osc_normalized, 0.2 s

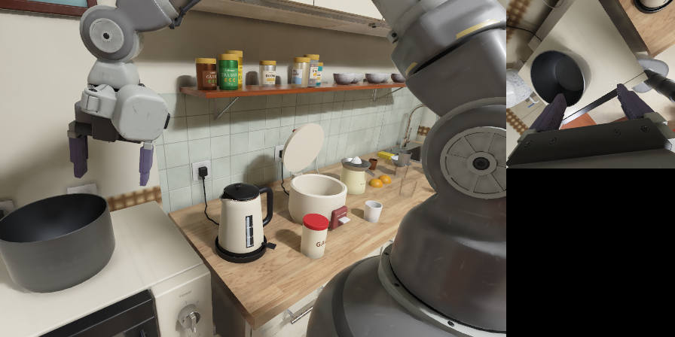R 128 518 1322, 3 21 -98, 29 -94 -19, 94. Camera -262 211 1505, 92 14 -37, 16 -99 2

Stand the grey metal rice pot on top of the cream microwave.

[-0.013, -0.076, 0.098, 0.081, -0.026, 0.001, -1.00]
